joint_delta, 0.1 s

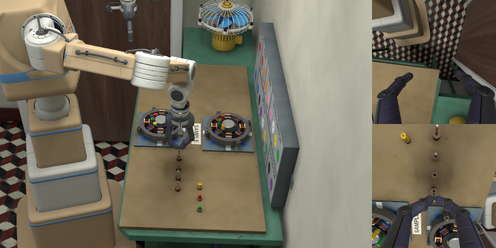R joints 93 37 -123 93 -58 0 -17, 393 -310 902, 0 0 -100, -96 29 0, 1, tips 0 -8 146, 0 9 146. L joints 104 39 -117 117 -69 2 69, 342 272 986, 0 0 -100, 12 99 0, 89, tips 0 53 146, 0 -52 147. Torso joints 604. Base. Camera 61 -1450 2049, 22 72 -66, 96 -27 3

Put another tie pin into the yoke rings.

R521479512503473519513499t500506497i500492497 L500500500500500500499499t500501500i500500500
